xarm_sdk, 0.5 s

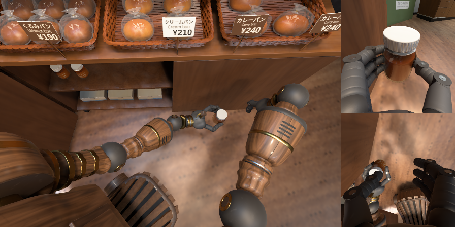R 692 -37 546, 0 0 -100, -23 -97 0, 60, tips 0 -40 145, 23 38 146, 0 38 146, -23 38 146. L 651 69 380, 83 -52 -21, -53 -85 0, 49, tips 0 35 144, 23 -31 146, 0 -32 147, -23 -33 146. Camera 311 55 1254, 19 21 -96, 74 -68 0
right.set_servo_cartesian([692.0, -37.4, 546.2, 179.9, 0.1, -13.1])
right.set_gripper_position(404)
right.move_thumb(0.0, -40.0, 144.8)
right.move_index(23.0, 37.9, 146.0)
right.move_middle(0.0, 37.6, 146.3)
right.move_ring(-23.0, 37.6, 146.3)
left.set_servo_cartesian([650.5, 68.8, 380.0, 179.5, -77.7, -31.8])
left.set_gripper_position(333)
left.move_thumb(0.0, 34.8, 143.9)
left.move_index(23.0, -30.7, 146.2)
left.move_middle(0.0, -32.2, 146.7)
left.move_ring(-23.0, -33.2, 146.4)

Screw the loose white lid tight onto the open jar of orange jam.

right.set_servo_cartesian([691.9, -37.4, 546.4, 179.9, 0.1, -13.1])
right.move_thumb(0.0, -39.6, 144.7)
right.move_index(23.0, 38.3, 146.1)
right.move_middle(0.0, 38.4, 146.1)
right.move_ring(-23.0, 38.0, 146.3)
left.set_servo_cartesian([603.3, 156.8, 345.4, 181.3, -77.9, -14.1])
left.set_gripper_position(232)
left.move_thumb(0.0, 2.8, 133.5)
left.move_index(23.0, -10.4, 140.6)
left.move_middle(0.0, -10.2, 140.9)
left.move_ring(-23.0, -12.1, 141.3)
